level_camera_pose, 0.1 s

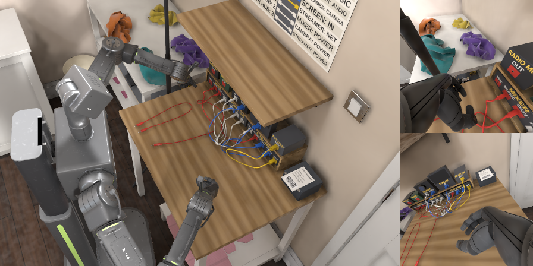R 59 1210 737, -42 47 78, 88 41 23, 18, tips 12 24 105, 20 55 105, 5 54 106, -8 34 56, -18 33 50. L 24 1296 1314, 60 80 2, 50 -35 -79, 11, tips 15 -23 90, 15 -56 91, 6 -37 62, -9 -34 56, -18 -33 50. Base. Camera 1395, 3 78 62, 100 -4 0
R515803434458547578588541523018t500500500i500500500m500500500r500500500l500500500 L506824578560580502550465421011t500500500i500500500m500500500r500500500l500500500 B500500500

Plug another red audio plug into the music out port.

Rm500499500 L504827572550586487537466413012m500500499r501500499
